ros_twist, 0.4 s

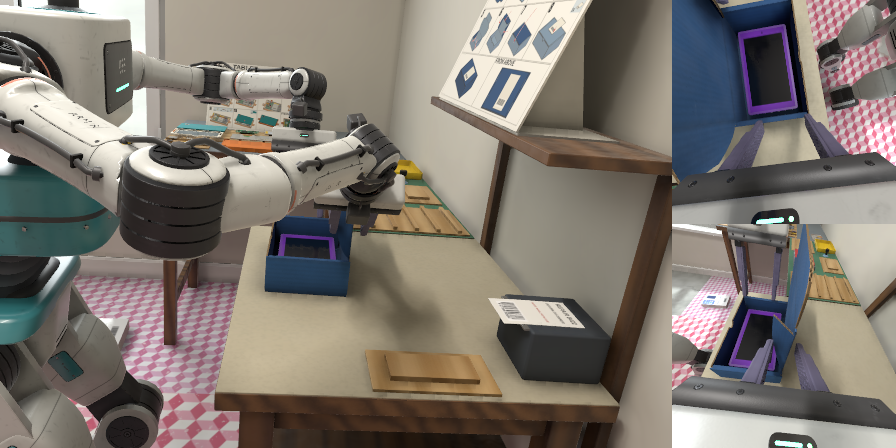R 516 -46 119, 10 76 -64, 99 -13 0, 41. L 454 168 75, -3 -29 -96, -99 12 0, 76. Base. Camera 321 -929 424, 18 93 -32, 98 -16 9

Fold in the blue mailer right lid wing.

right_twist: {linear: {x: 0.001, y: 0.000, z: -0.002}, angular: {x: 0.00, y: -0.01, z: 0.02}}
right_gripper: {position: 0.074}
left_twist: {linear: {x: 0.000, y: 0.000, z: 0.000}, angular: {x: 0.00, y: 0.00, z: 0.00}}
left_gripper: {position: 0.076}
cmd_vel: {linear: {x: 0.000, y: 0.000}, angular: {z: 0.000}}
